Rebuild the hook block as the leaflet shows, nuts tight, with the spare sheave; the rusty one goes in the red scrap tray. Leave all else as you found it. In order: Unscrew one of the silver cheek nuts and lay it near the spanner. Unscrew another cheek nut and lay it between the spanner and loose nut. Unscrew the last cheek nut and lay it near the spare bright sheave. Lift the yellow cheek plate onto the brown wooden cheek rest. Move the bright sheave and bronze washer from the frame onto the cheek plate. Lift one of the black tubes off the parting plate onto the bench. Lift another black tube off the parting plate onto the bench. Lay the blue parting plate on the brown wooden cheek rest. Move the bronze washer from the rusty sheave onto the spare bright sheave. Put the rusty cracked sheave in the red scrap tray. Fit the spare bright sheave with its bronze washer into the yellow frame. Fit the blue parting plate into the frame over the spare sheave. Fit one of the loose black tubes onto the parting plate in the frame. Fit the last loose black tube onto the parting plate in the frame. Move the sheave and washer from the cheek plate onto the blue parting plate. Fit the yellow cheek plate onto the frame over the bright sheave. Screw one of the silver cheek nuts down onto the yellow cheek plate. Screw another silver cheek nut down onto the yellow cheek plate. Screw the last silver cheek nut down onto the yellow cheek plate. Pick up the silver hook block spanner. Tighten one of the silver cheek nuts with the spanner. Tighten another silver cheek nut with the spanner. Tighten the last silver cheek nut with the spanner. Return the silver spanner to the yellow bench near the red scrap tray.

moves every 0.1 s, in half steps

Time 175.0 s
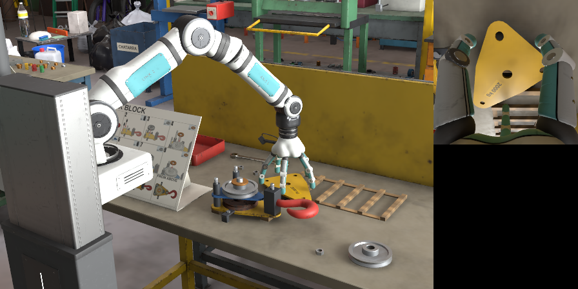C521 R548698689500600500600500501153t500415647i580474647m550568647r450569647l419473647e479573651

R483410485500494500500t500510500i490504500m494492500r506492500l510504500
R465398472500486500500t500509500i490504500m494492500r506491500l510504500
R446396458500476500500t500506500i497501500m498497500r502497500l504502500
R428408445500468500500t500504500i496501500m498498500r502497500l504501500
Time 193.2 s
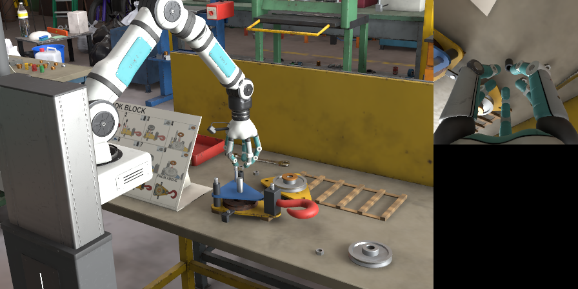C521 R514689706501600500575500567040t500472646i526491647m517522646r484522647l474491646e458557657

R559448421502502501500
R565448399500504500500
R556448384500506500500
R535450379499506502500
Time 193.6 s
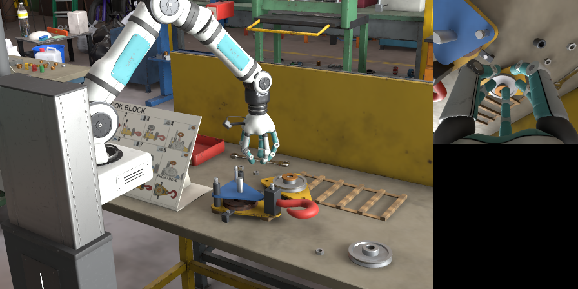C521 R526678684500600501577499564040t500472646i526491647m517522646r484522647l473491646e459550644

R498454380498506499500
R459460389498506499500
R417468408498506499500
R389478429497506501500
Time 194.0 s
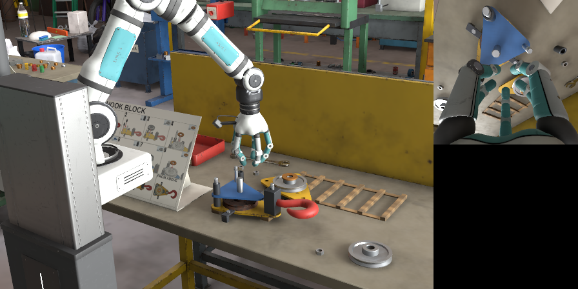C521 R515670662501600501580499561040t500472646i526491647m517522646r484522647l473491646e449540631

R378490450
R383502465499504502500
R410518479
R442530488
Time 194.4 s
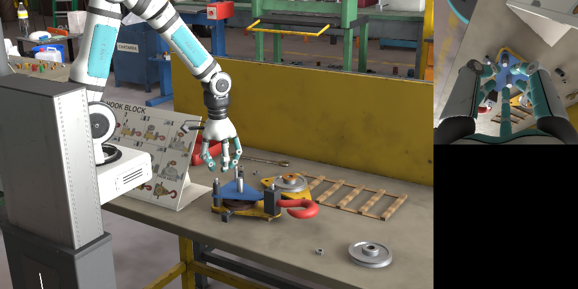C521 R493672656501600500581499559040t500472646i526491647m517522646r484522647l473491646e433533625

R473546495
R491558499
R500558500
R501550498
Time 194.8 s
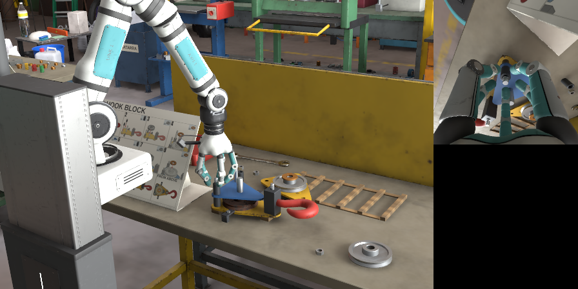C521 R491683655500600500581500559040t500472646i526491647m517522646r484522647l473491646e440536629

R499536497
R498526499
R498514499
hold
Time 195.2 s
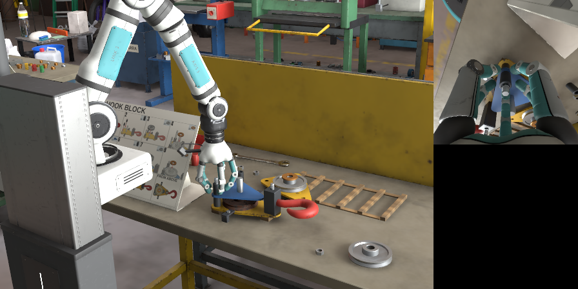C521 R491689655500600500581500559040t500472646i526491647m517522646r484522647l473491646e445538631

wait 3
Rt500503500i497502500m498498500r502497500l503501500
Rt500507500i493503500m496495500r505494500l506502500
Rt500509500i490503500m494492500r506491500l509503500
Rt500511500i495502500m494491500r504495500l510503500
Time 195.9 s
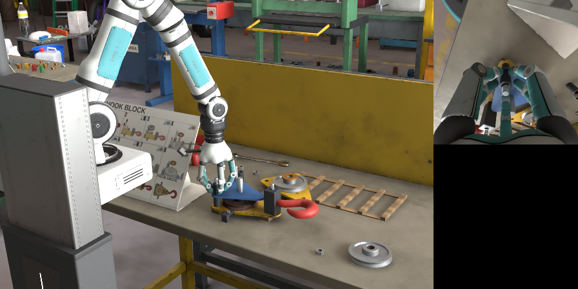C521 R491689655500600500581500559026t500479647i520494647m513517647r488516647l480493647e445538631

Rt500505500i494502499m497496500r504495499l505502500
Rt500503500i497501499m498498499r501498499l503501499
Rt500506496i488504494m494492494r507490494l510503494
Rt500513492i481506488m488484488r512483488l519506488
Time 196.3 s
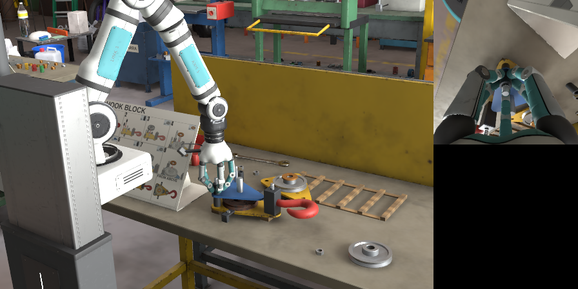C521 R491689655500600500581500559017t500484646i516495646m510514646r490514646l484495646e445538631

Rt500517489i476508484m485480484r516478483l524508484
Rt500514492i480507487m488483488r513481486l520507487
Rt500511494i484505490m491486491r511485489l516506490
hold
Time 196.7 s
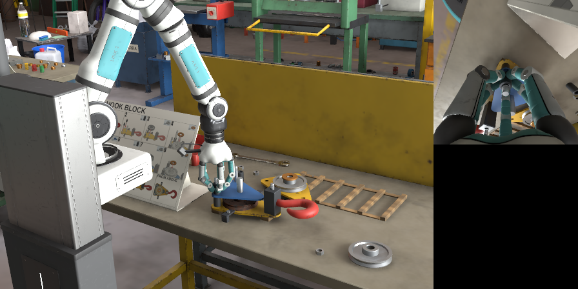C521 R491689655500600500581500559016t500484645i515495645m509513645r491513646l485494645e445538631

hold
R501478498i483506490r510484489
R501458498
R498446499
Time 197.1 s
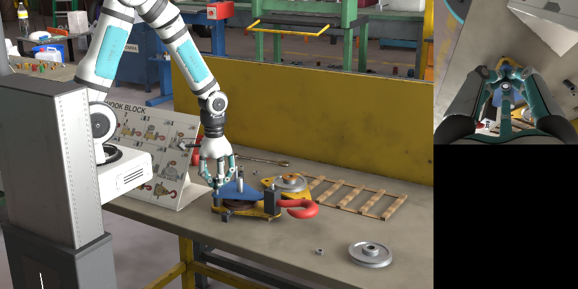C521 R491683655500600500581500559016t500484646i515495646m510513645r491513646l485494645e442537629

R498444499t500513492i481507487m489484488r512482487l518508488
R499442497t500511493i483506489m491486490r510484489l515507490
R503446499t500513492i481507487m489484488r512482487l518507488
R518456509t500514491i479507486m488482486r513480485l520508486
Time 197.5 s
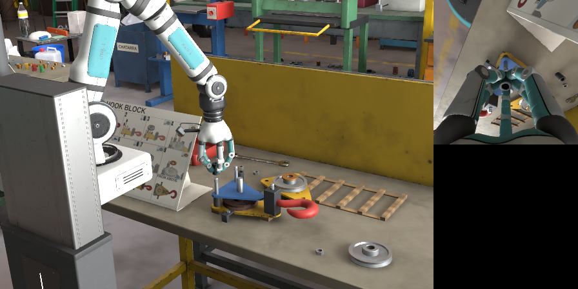C521 R491672656500600500581500559016t500484645i515495645m509513645r491513646l485495645e432533624

R540468522500502500500t500516490i476508484m486480484r514478483l522509484
R568484538
R588496555500502500500l522509485
R595508571500502500500m487480485
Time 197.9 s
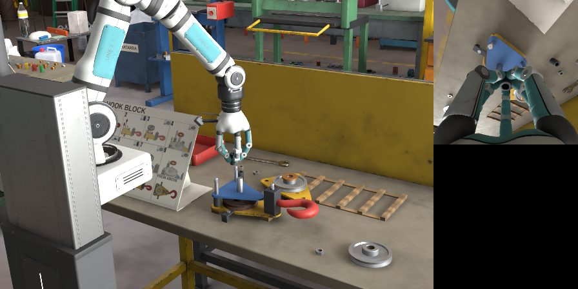C521 R504669663500600500582500558015t500485645i515495645m509513645r491513646l485495645e439536629

R591516585500502500500
R573526600501504498500
R551534610501504498500
R517540615501504498500
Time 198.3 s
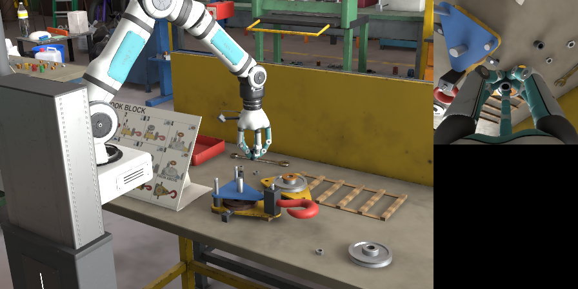C521 R521676687500600499583501555015t500485645i515495645m509513645r491513646l485495645e455546642

R487544616
R458546610503502499500
R437548602503502499500
R422548591503504499500
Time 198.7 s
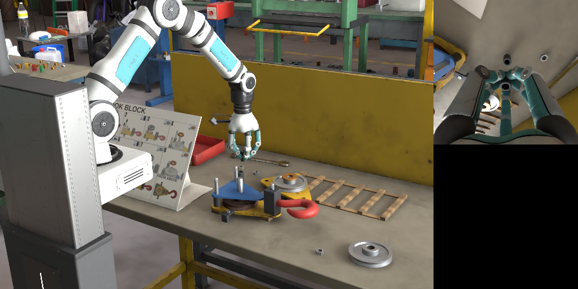C521 R512686711500600499584501554015t500485645i515495645m509513645r491513646l485495645e457555656

R418548582
R428546562
R447544543
R470542519
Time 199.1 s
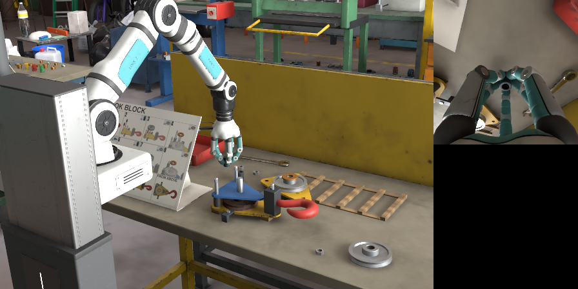C521 R498696723500600500585500553015t500485645i515495645m509513645r491513646l485495645e454561666

R488540504
R498532499
R501522498
R501510498
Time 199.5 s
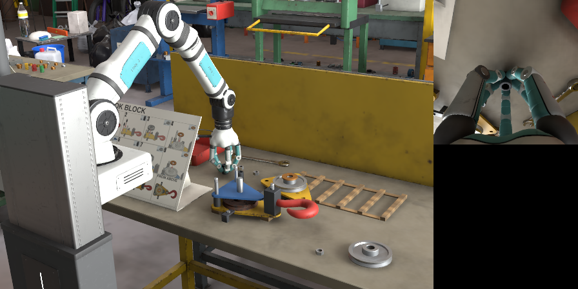C521 R497703724500600500585500553015t500485645i515495645m509513645r491513646l485495645e455565669

R499502497
Ri477509484r514477482
hold
R501498498t500512493i482507488m490484489r511482487l517507489
Rt500504498i493502497m497494497r504494497l506503497
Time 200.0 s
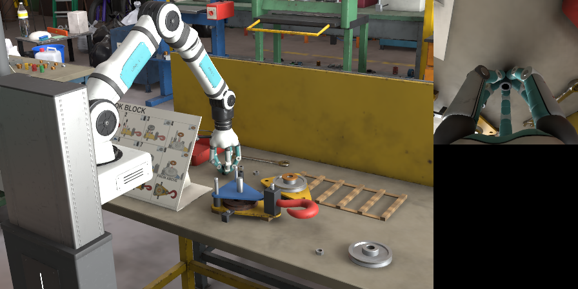C521 R497703724500600500585500553016t500484645i515495645m509513645r491513646l485495645e455565669

Rt500499500i500499500m500501500r500501500l499500500
hold
Rt500500499i500500499m500500499r500500499
Rt500500499i501500499m500500499r500500499l500500499
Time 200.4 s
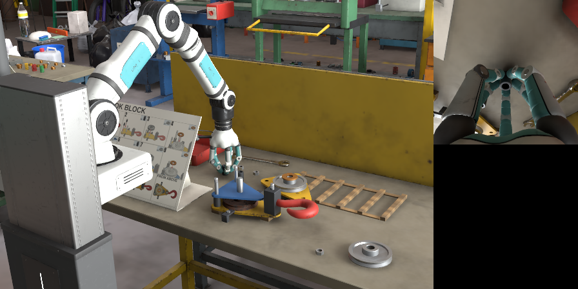C521 R497703724500600500585500553020t500482645i517494646m510514646r490515646l483494646e455565669

Rt500497499i503499499m502502499r498502499l498499499
Rt500492500i508498500m505506500r495506500l493498500
Rt500491501i508497501m505507501r494507500l491498501
Ri506498501l493498501
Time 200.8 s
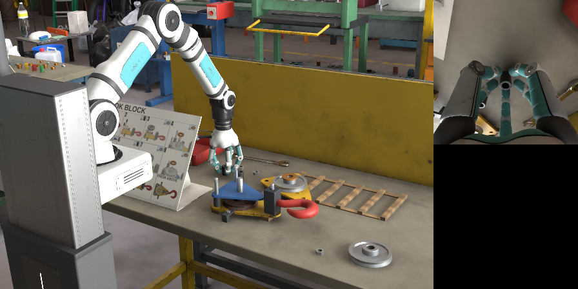C521 R497703724500600500585500553032t500476645i522493646m514519645r486519646l478493646e455565669

Ri503499501r498503501
Rt500499501
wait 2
R499478497t500496500i505499500m503504500r498503499l496499500
R499458497500502500500t500493500i508498500m505507500r496506499l493498500
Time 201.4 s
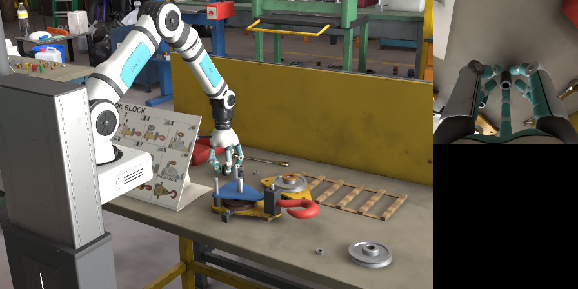C521 R497702724500600500585500553040t500472647i526491646m516522646r484523647l474491646e455564669

R502444497t500490500i511497500m506509500r494508500l490497500
R506438490500504500500t500489500i511496500m507509500r493509500l489496500
R522428476500512500500t500489500i511496500m507510500r493510500l488496500
R537420457500524500500t500489500i511496500m507510500r493510500l488496500
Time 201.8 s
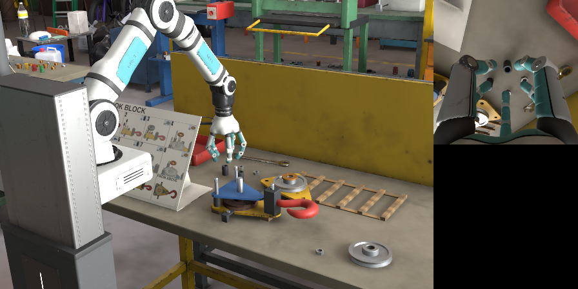C521 R499689722500600501587499549065t500459647i538488646m524532646r477532646l462488646e452557663

R550422437500536500500t500489500i512496500m507510500r493510500l488496500
R553430422500544500500t500488500i512496500m507510500r493510500l489496500
R551440414499548502500t500488500i512496500m507510500r493510500l489496500
R544448407499550502500t500488500i511496500m507510500r493510500l489496500
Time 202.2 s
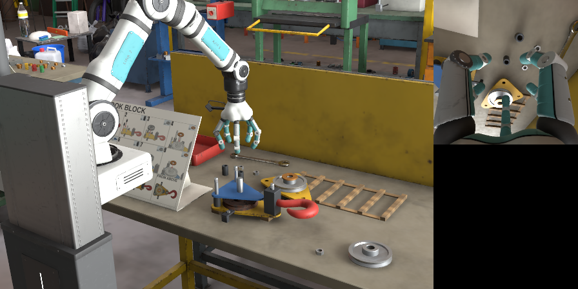C521 R510674706500600501598500520093t500445647i552483647m532544646r468544646l448483646e451548651

R532456400498552499500t500489500i511496500m507510500r493510500l488497500
R520462393498554499500t500489500i511496500m507509500r493510500l488497500
R505472391500556500500t500489500i511497500m507509500r493510500l488497500
R491482390500556500500t500489500i511497500m507509500r493509500l489496500
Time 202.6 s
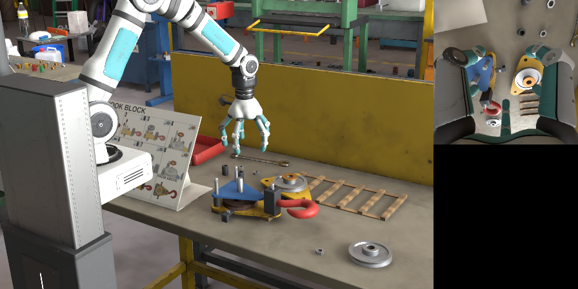C521 R515666684500600501598500480121t500431647i565479647m540555647r460556647l434479647e448541638

R479496392497554501500t500488500i511497500m507510500r493509500l489496500
R470512398497550501500i509497500r494507500l492497500
R468532418500540500500
R474550442500528500500
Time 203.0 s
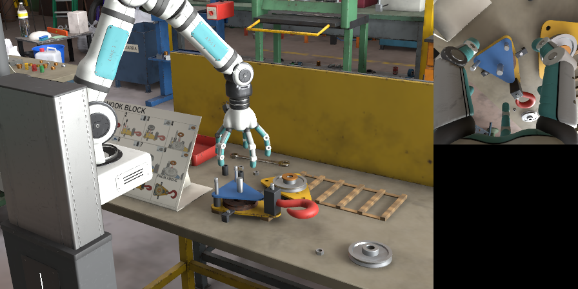C521 R509668663500600501584500446145t500419647i576475647m547565647r453565647l424475647e442537629

R485562467m501501500
R496568488497504501500
R499568497
R500564500
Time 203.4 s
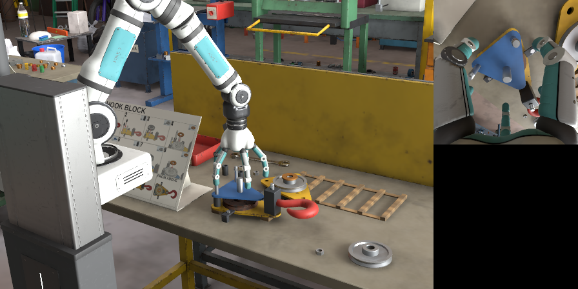C521 R508683659500600500581500441146t500419647i577475647m548566647r452565647l423475647e450541632

R498554499
R498542499
R498532499
R498522499
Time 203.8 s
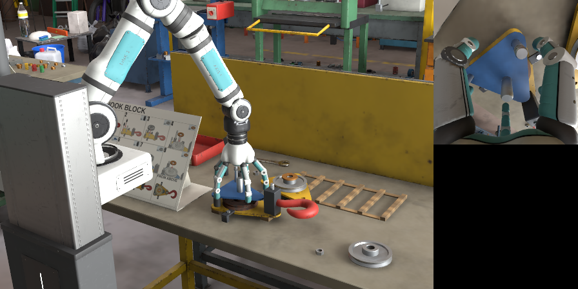C521 R508692659500600500581500441146t500419647i577475647m548566647r452565647l423475647e457545635

R498512499
R499502497
hold
hold
